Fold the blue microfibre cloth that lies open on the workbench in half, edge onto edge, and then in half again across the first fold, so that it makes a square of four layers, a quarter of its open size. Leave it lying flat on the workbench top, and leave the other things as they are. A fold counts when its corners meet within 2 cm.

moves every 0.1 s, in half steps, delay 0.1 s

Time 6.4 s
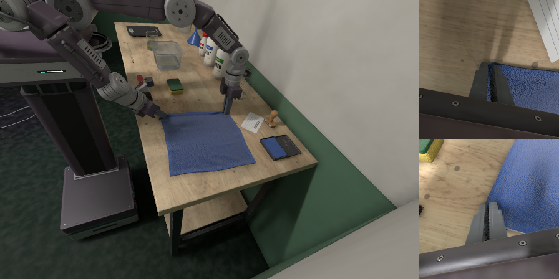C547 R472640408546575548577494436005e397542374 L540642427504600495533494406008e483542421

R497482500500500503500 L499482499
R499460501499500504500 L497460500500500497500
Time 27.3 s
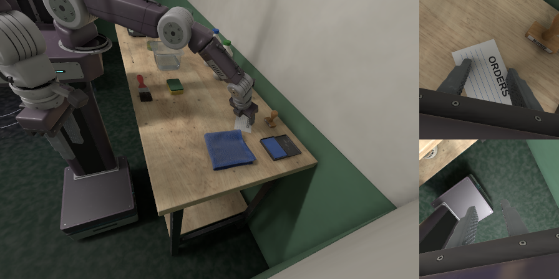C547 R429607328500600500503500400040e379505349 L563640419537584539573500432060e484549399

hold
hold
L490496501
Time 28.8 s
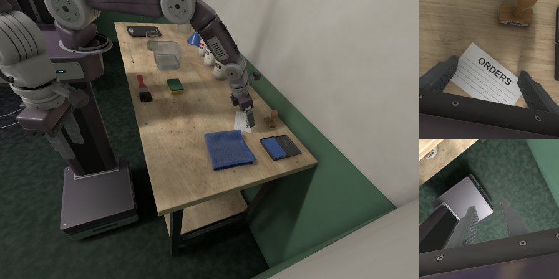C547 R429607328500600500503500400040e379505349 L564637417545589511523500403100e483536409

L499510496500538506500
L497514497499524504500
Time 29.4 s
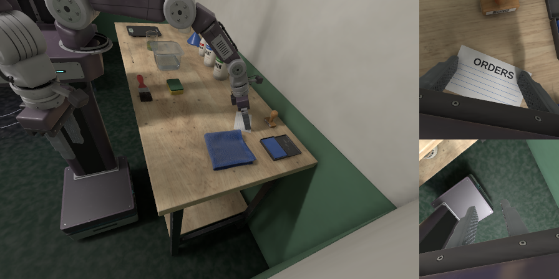C547 R429607328500600500503500400040e379505349 L564641417542591499499500400100e484540413

L496504501500482500500
L497504503500472500500
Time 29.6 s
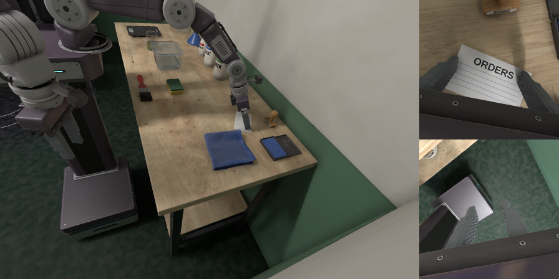C547 R429607328500600500503500400040e379505349 L564641417543590501501500400100e484540413

L494504503500466500500
L494504503499464501500
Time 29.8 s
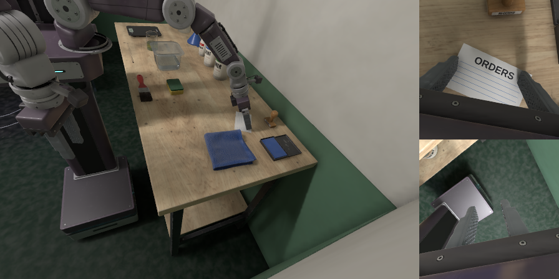C547 R429607328500600500503500400040e379505349 L564641417543590504510500401100e484540412

L493504501499462501500
L491504503500460500500
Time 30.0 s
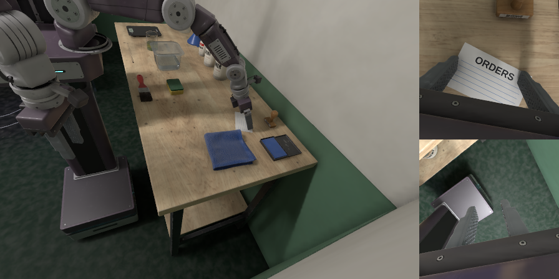C547 R429607328500600500503500400040e379505349 L564641418542590510523500403100e484541410

L491504503500460500500
L491504503500464500500
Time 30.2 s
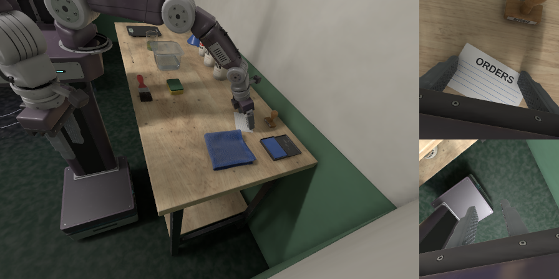C547 R429607328500600500503500400040e379505349 L564641418540590516536500407100e484542408

L493504501499470501500
L494504503499478501500
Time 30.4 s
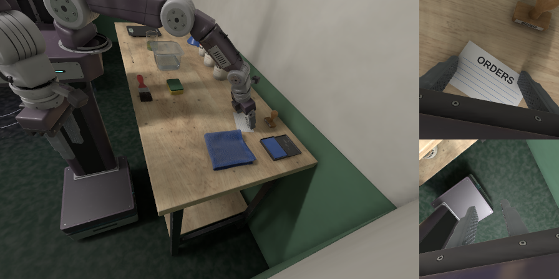C547 R429607328500600500503500400040e379505349 L563641418538590520545500411100e484544406

L494504503500484500500
L493504501500490500500
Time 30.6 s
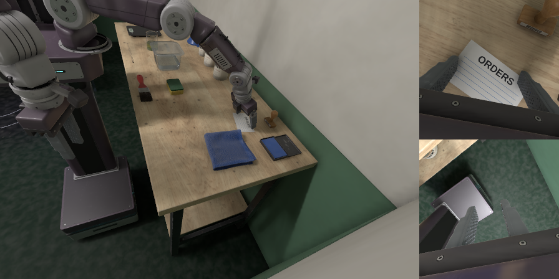C547 R429607328500600500503500400040e379505349 L563641418536591523555500416100e484545405

L494504500
hold
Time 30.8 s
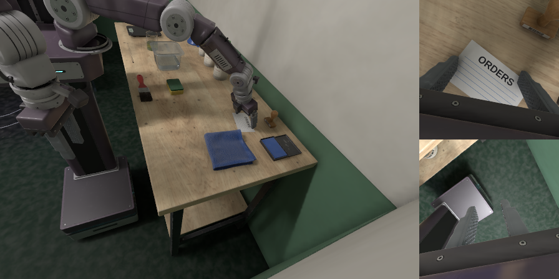C547 R429607328500600500503500400040e379505349 L563641418535590525557500418100e484546404

hold
L496484499
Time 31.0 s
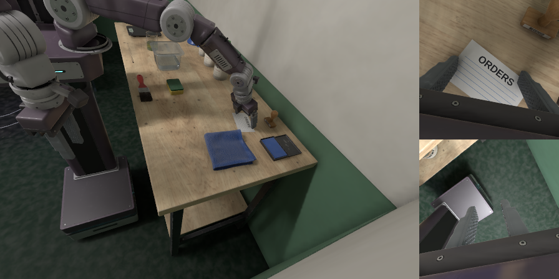C547 R429607328500600500503500400040e379505349 L563641418535590525558500419100e484546404

L496462493500502500471
L497436477500510500500
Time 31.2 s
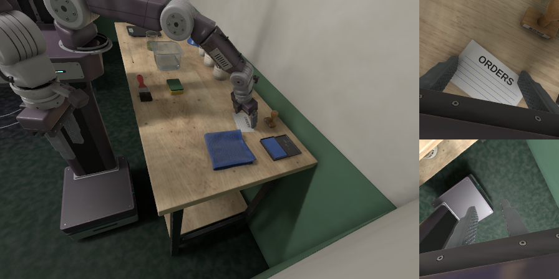C547 R429607328500600500503500400040e379505349 L563639418535591525558500419100e484545404

L495426460500518500460
L495428443499528501480
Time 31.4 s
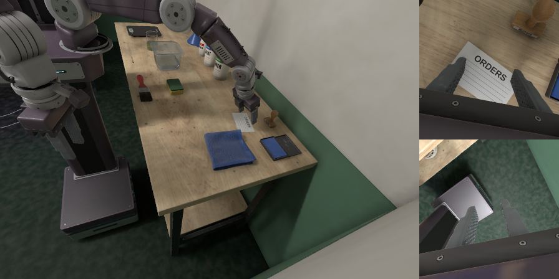C547 R429607328500600500503500400040e379505349 L563634416535591524556500417076e483539403

L496438431499536501482
L498450421499538501500
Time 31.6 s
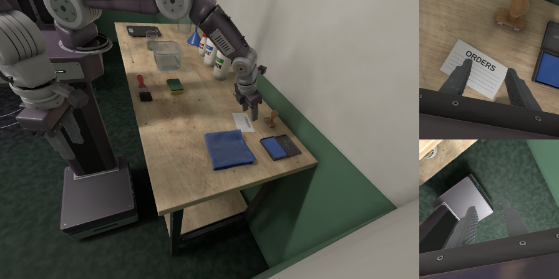C547 R429607328500600500503500400040e379505349 L562626410537591520547500412056e482532402

L498462415500538500485
L497474411500538500500
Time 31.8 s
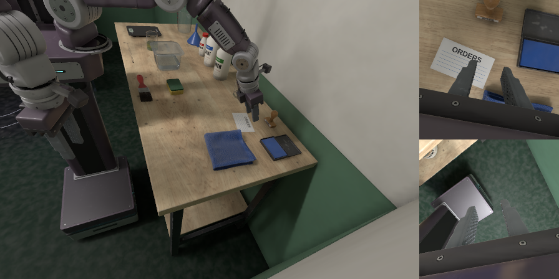C547 R429607328500600500503500400040e379505349 L563620400540591513531500405028e480527399

L495484409499538501485
L497492408497538500500
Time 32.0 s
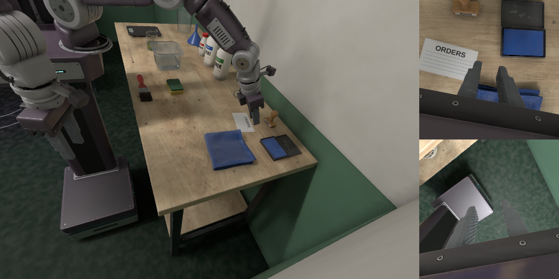C547 R429607328500600500503500400040e379505349 L562618390541591508518500402013e479525396

L497504408499540499500
L498520409497540497500
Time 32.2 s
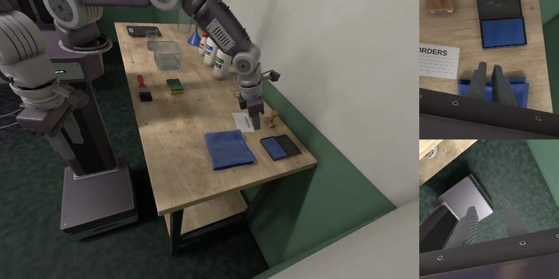C547 R429607328500600500503500400040e379505349 L562618380542591501504500400012e479525393

L498534415499538499500
L498546429500536497500
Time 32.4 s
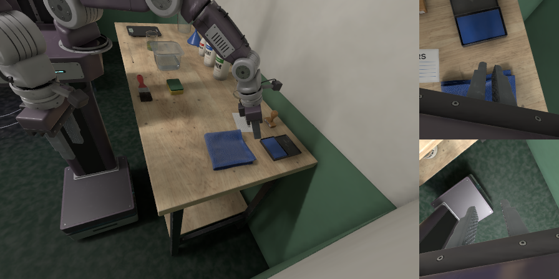C547 R429607328500600500503500400040e379505349 L562621370542591495489499401012e479528390

L498556443500532497500
L498558463499522496500
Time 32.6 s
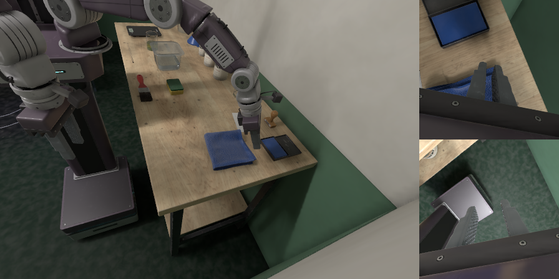C547 R429607328500600500503500400040e379505349 L562626363542590490476500403012e479533387

L496554479499512499500
L496544490499504499500
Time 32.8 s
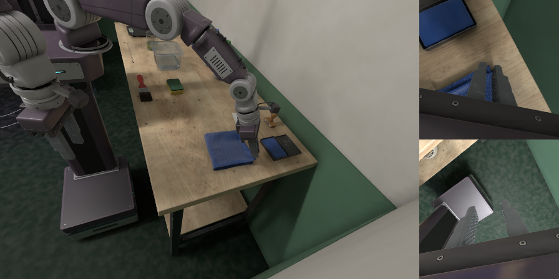C547 R429607328500600500503500400040e379505349 L562632359542590487470500405012e480539386

L497532497
L497516500
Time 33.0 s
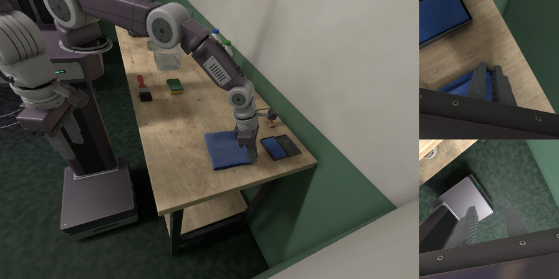C547 R429607328500600500503500400040e379505349 L562637358542590486469500405012e480544385

hold
hold
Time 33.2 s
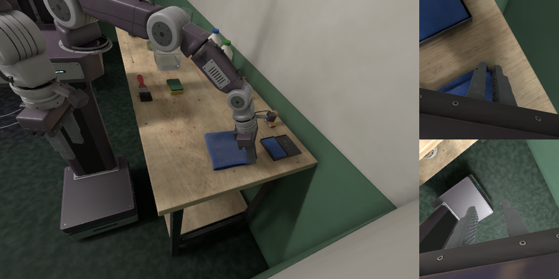C547 R429607328500600500503500400040e379505349 L562638358542590486469500405012e480546385

hold
L493478501501500501512
L486454503501502504525
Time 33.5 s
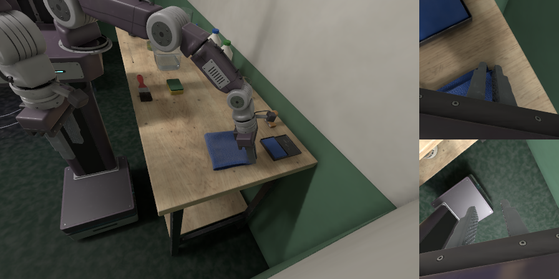C547 R429607328500600500503500400040e379505349 L562638358542590486469500405012e480546385

L470430504503502509500
L453420507504502513512
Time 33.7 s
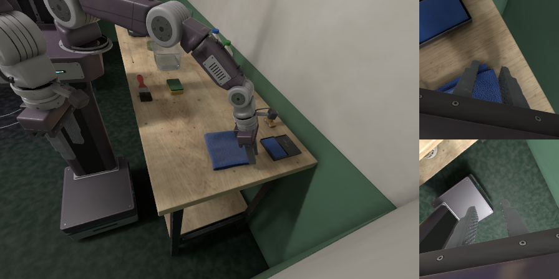C547 R429607328500600500503500400040e379505349 L562634358541590487468500405037e480541385

L435418508505502517500
L422426509507502518512
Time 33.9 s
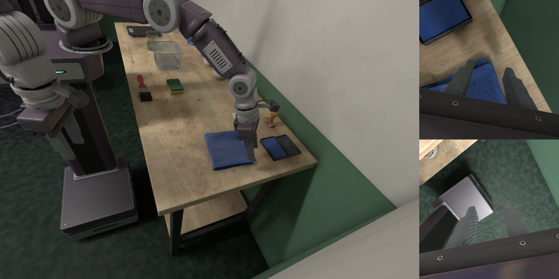C547 R429607328500600500503500400040e379505349 L557626359537592488467500405049e479532385

L414436509505502520500
L408444509505504520509
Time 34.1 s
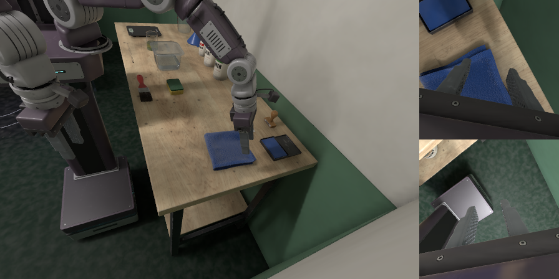C547 R429607328500600500503500400040e379505349 L550618360531594489467500406061e476522385

L402450509505504520500
L400456509508502520500
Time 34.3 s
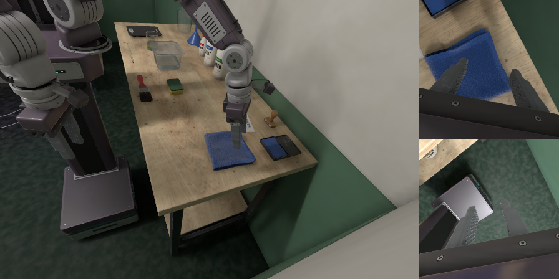C547 R429607328500600500503500400040e379505349 L541612360525596491465500406070e472514386

L398464510508502520500
L395470510507502521500
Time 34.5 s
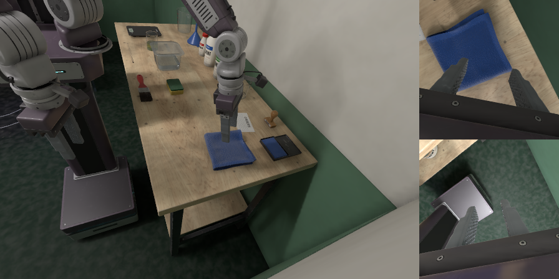C547 R429607328500600500503500400040e379505349 L530608361519598493465500406070e467507386

L397474509505502520500
L402480509507502518500
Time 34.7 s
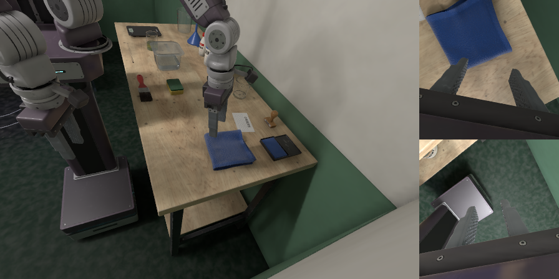C547 R429607328500600500503500400040e379505349 L520605362512599495464500407070e463501386

L416486509507502516500
L436492506506502511500
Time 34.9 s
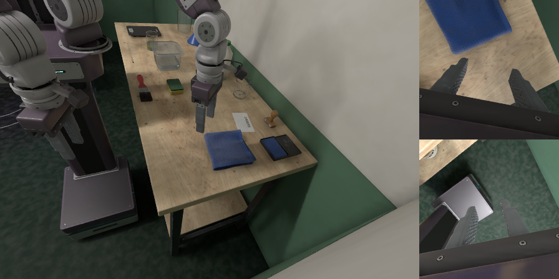C547 R429607328500600500503500400040e379505349 L512603363508600497463500407070e458497387

L462496504
L486498503501500504500
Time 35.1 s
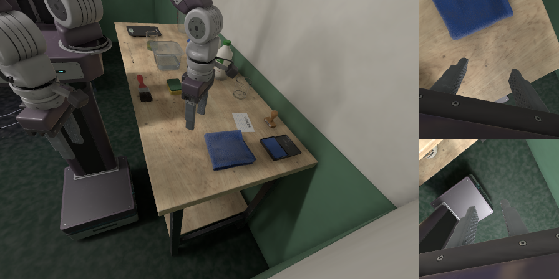C547 R429607328500600500503500400040e379505349 L503602364502600499462500407070e456495387

hold
hold
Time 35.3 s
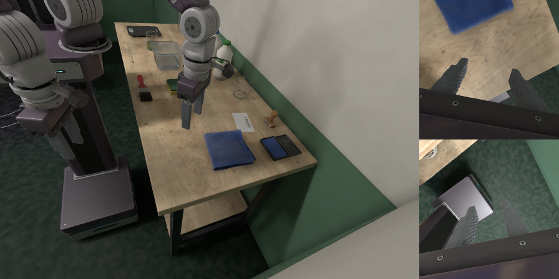C547 R429607328500600500503500400040e379505349 L501602364501600500462500407070e455494386

hold
hold
